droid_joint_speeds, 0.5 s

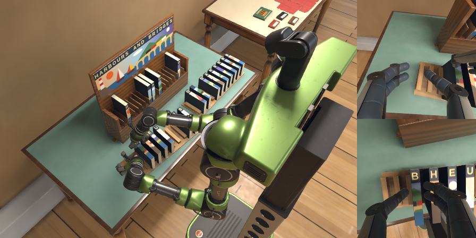R joints -34 26 72 21 -67 124, 585 135 147, 20 -10 -98, -13 -99 8, 30, tips 0 -24 146, 12 23 146, -12 23 146. L joints 24 -8 112 54 -84 53, 540 281 188, 71 0 -71, 0 -100 0, 30, tips 0 24 145, 12 -23 147, -12 -23 146. Torso joints 717. Base. Camera -96 658 1480, 37 -47 -80, -78 -63 0

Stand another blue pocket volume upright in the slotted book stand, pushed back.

[0.00, -0.01, 0.02, 0.00, -0.01, 0.00, 0.76, 0.000, 0.000, 0.000, 0.000, 0.000, 0.000, 0.000, 0.000, 0.000, -0.01, 0.00, 0.00, 0.00, 0.00, 0.00, 0.76, 0.000, 0.000, 0.000, 0.000, 0.000, 0.000, 0.000, 0.000, 0.000, 0.000, 0.000, 0.000, 0.000]
